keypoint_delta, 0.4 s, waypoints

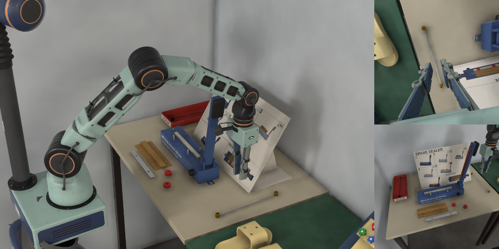R 175 1038 1511, 0 100 0, -49 0 87, 23. Camera 1979, 0 50 87, 100 0 0

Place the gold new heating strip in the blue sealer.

R526614494503501501503501501
